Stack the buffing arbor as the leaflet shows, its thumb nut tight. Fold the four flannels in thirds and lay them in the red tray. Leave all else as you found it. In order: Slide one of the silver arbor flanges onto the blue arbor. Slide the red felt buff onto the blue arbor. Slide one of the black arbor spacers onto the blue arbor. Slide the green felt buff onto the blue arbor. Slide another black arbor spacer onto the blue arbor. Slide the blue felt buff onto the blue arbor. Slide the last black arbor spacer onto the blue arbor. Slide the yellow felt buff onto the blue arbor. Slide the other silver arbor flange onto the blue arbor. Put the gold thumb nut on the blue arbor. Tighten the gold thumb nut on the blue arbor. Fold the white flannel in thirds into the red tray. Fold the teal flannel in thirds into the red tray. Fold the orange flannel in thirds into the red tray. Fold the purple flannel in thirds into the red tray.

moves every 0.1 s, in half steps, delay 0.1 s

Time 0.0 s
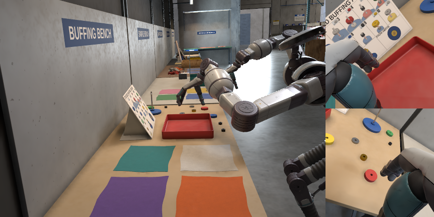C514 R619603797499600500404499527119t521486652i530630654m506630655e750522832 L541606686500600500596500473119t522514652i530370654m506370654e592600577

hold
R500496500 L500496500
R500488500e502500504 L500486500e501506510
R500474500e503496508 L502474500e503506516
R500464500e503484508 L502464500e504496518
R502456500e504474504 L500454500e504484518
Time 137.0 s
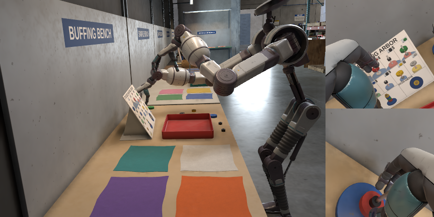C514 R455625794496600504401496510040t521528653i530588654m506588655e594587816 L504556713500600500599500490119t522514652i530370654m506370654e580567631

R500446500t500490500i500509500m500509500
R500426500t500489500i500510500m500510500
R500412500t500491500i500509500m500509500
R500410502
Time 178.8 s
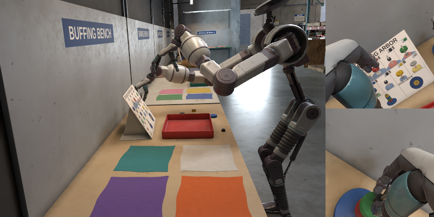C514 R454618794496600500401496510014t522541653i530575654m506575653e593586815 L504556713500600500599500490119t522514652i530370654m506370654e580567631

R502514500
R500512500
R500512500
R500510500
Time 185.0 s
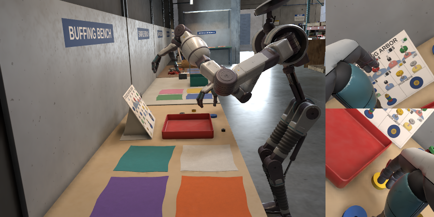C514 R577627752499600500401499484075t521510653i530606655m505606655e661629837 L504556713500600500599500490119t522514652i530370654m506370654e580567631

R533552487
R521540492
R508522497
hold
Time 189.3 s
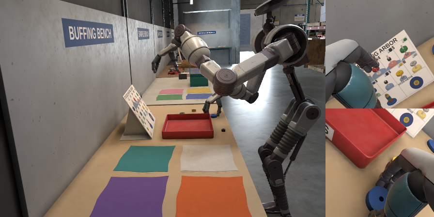C514 R584644750500600499401500484047t521524653i530591655m505592654e676632839 L504556713500600500599500490119t522514652i530370654m506370654e580567631

hold
hold
R500496500
R500492500
R500488500
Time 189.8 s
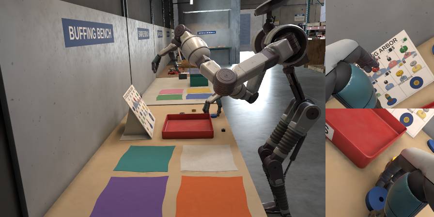C514 R584643750500600500401500484047t521524653i530590654m505591654e676632839 L504556713500600500599500490119t522514652i530370654m506370654e580567631

R500488500
R500486500
R500486500
R500490500
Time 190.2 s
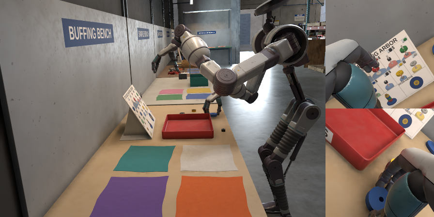C514 R584640750500600499401500484047t521524653i530590654m505591654e674632839 L504556713500600500599500490119t522514652i530370654m506370654e580567631

R500496500
hold
hold
R500486500
R500468500
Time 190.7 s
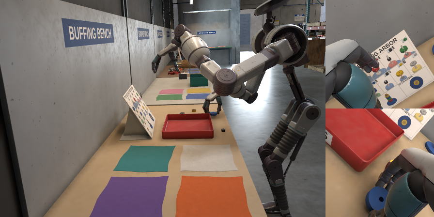C514 R584639750500600500401500484047t521524653i530590654m505591654e674632839 L504556713500600500599500490119t522514652i530370654m506370654e580568631

R498446502
R496430502
R496414504
R494404503500502500500e426490478
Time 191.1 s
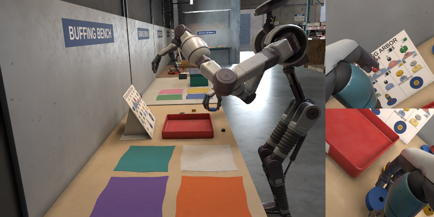C514 R584630750499600499401499484047t521524653i530590654m505591654e668631837 L504556713500600500599500490119t522514652i530370654m506370654e580567631

R485402507502504500500
R471406512502506500500
R450420516502506500500
R430438522500506500500
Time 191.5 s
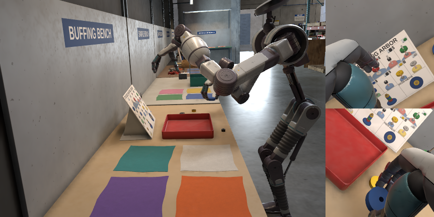C514 R581610752499600500401499486047t521524653i530590654m505591654e653629832 L504556713500600500599500490119t522514652i530370654m506370654e580567631

R415460529500506500500
R407478532500506500500
R403488532502506500500
R403490532502506502500e457472508
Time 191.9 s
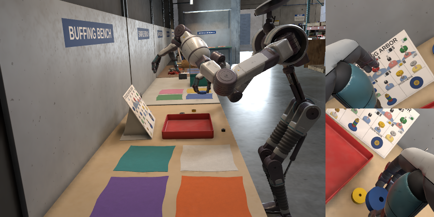C514 R565600757499600500400499490047t521524653i530590654m505591654e639624829 L504556713500600500600500490119t522514652i530370654m506370654e580567631

R403492532502506502500e461472509
R405492532500508502500e463474505
R403492532500506504500
R403492532500506504500
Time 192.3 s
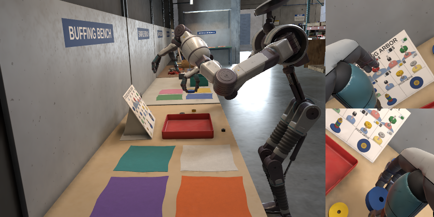C514 R542598764500600500400500496047t521524653i530590654m505591654e628617830 L504556713500600500600500490119t522514652i530370654m506370654e580567631

R403492532500506502500
R403492532502506502500
R403494532502506504500
R403494532502506504500
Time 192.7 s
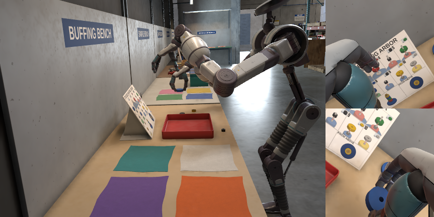C514 R522596771499600501400499499047t521524653i530590654m505591654e619610828 L504556713500600500600500490119t522514652i530370654m506370654e580567631

R405494532500506504500
R405492532500508504500
R403492532502508504500
R403492532502506504500
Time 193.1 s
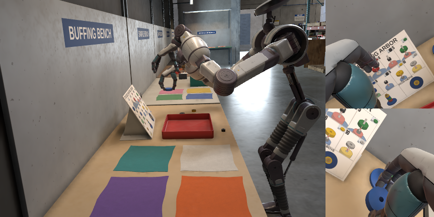C514 R502595778498600501400498504047t521524653i530590654m505591654e610603826 L504556713500600500600500490119t522514652i530370654m506370654e580567631

R403494532502506504500
R403496534502506504500e457454490
R403498532
R403500532500504504500
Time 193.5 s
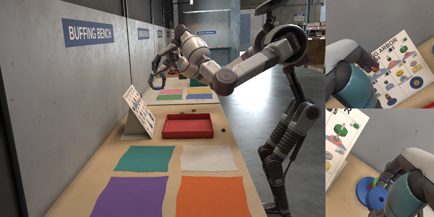C514 R485593784498600501400498508047t521524653i530590654m505591654e602596823 L504556713500600500600500490119t522514652i530370654m506370654e580567631

R403502532
R405504534502502502500
R413512529
R428518524
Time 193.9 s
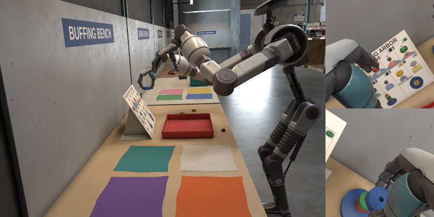C514 R465593790498600501400498509047t521524653i530590654m505591654e593584819 L504556713500600500600500490119t522514652i530370654m506370654e580567631

R454522516
R477518510
R492518505
R498514502
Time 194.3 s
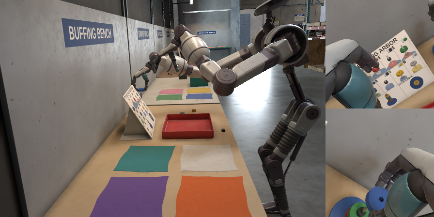C514 R454597794498600502400498510047t521524653i530590654m505591654e588578815 L504556713500600500599500490119t522514652i530370654m506370654e580568631

hold
R500504500500500502500
R500500500
hold
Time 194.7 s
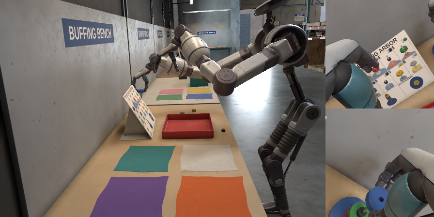C514 R454598794496600502401496510047t521524653i530590654m505591654e589579815 L504556713500600500599500490119t522514652i530370654m506370654e580567631

hold
R500502502
R502504502498500500500
R502506502
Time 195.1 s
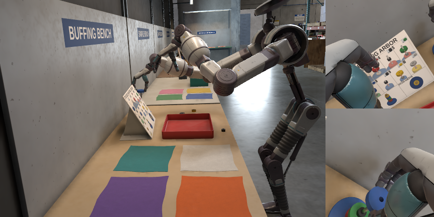C514 R454599794496600501401496510047t521524653i530590654m505591654e589579815 L504556713500600500599500490119t522514652i530370654m506370654e580567631

hold
R500504500
R500504500
R500506500
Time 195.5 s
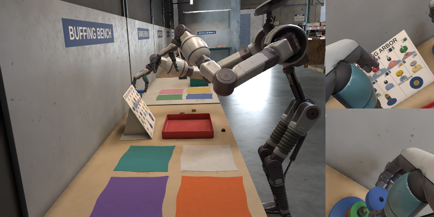C514 R454600794496600501401496510047t521524653i530590654m505591654e589580815 L504556713500600500599500490119t522514652i530370654m506370654e580567631

R500504500
R500504500
R500506500
R500508500
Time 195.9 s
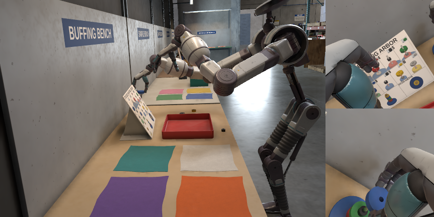C514 R454601794496600501401496510047t521524653i530590654m505591654e589580815 L504556713500600500599500490119t522514652i530370654m506370654e580567631

R500510500
R500512500
R500512500
R500510500
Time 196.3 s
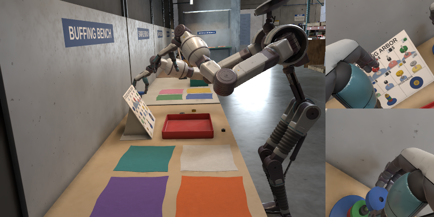C514 R454603794496600501401496510047t521524653i530590654m505591654e590581815 L504556713500600500599500490119t522514652i530370654m506370654e580567631

R500508500
R500508500
R500508500i499490499m501495499
hold
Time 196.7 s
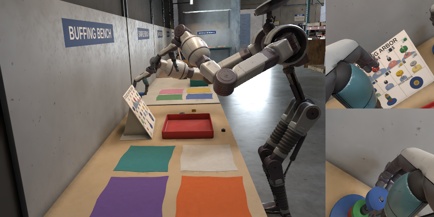C514 R454605794496600501401496510047t521524653i530590654m506591654e590582815 L504556713500600500599500490119t522514652i530370654m506370654e580567631

R500504500
hold
R500504500
hold
R500500500
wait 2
